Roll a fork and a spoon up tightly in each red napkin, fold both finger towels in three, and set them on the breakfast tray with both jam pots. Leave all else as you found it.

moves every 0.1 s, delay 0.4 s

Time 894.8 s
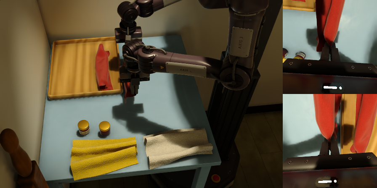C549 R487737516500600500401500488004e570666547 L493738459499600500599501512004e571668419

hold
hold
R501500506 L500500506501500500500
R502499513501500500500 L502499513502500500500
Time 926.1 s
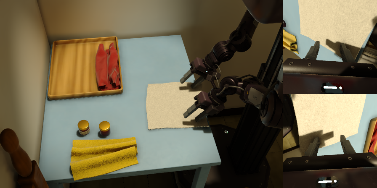C549 R550754485441581493420441491055e629655538 L549754439441581493580559513054e591661376

R503501501 L511501502
R504501502 L512501502
R504501502 L512501502
R504501501 L512501502
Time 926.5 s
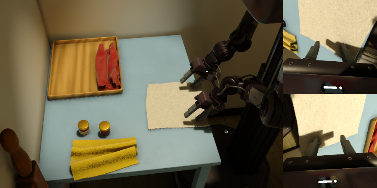C549 R550754485441581493420441491055e629655538 L550754439441581493580559513054e591661376

R504501501 L511501501
L510501501
R503501501 L508501501
hold
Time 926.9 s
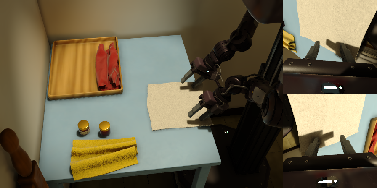C549 R550754485441581493420441491055e629654539 L554754440441581493580559514054e592662377

hold
hold
R503496501500500500500 L503496500e497499499
R505491501500500501500 L506491500501498501500e498499499
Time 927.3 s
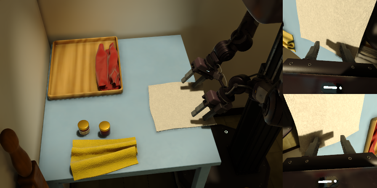C549 R551754485441581493420441491055e629654539 L557754441441581493579559514054e594662378

R509491502500500502500 L509491500502497502500
R513494502500500503500 L513494501503496503500
R519497502500500503500 L518497501503495503500
R524499503499500503497 L523499501503495503497
R525501503499500503500 L524501502503496503497
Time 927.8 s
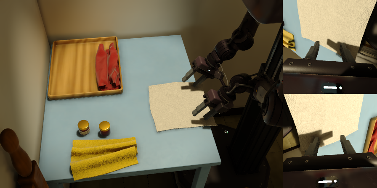C549 R552752485441580493420441491056e630653540 L558752440441580493579559515054e593662377

R523502503500500503500 L522502502502497503500e523504509
R519506502500500504500 L518506502501498503500e525504510
R515511501500500504500 L514511501500499503500e514504513
R508515501499500504500 L508515501499500503500e505504513
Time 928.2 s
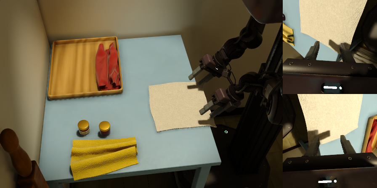C549 R560750486438578492423437491056e634650542 L566751441438578493575562523054e598663380

R502518500499500503500 L502518501e503504512
R498516500500500503500 L498516500e501503507
R497511500500500502500 L496512499e499501504
R498506500500500501497
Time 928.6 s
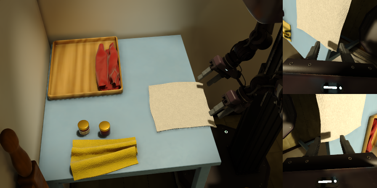C549 R569753487433574492426433491053e636648540 L574753441435575492572565526051e606665384

hold
L500500500
hold
hold
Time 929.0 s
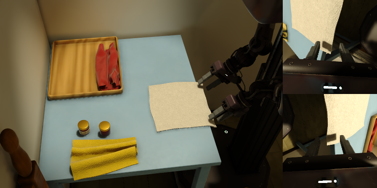C549 R569759487430571492429430492053e634652536 L574760442434574492571566526051e606666388

hold
hold
hold
L500500501
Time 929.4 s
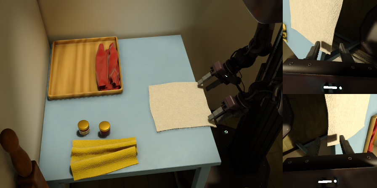C549 R568760487430571492430429492051e633652536 L574761441434575492571566526051e606666388

R499501501 L499500501
hold
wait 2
R497500499 L497500500
R493500499 L493500499
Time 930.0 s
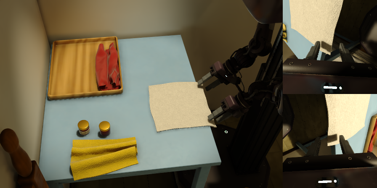C549 R568760487430571492430429492050e633652536 L574761442434575492571566526051e606666388

R488499499 L488500499
R486499499 L486500499
R487498498 L487498499
R489496499500500500497 L490495498500500500497
R495493499 L495493499
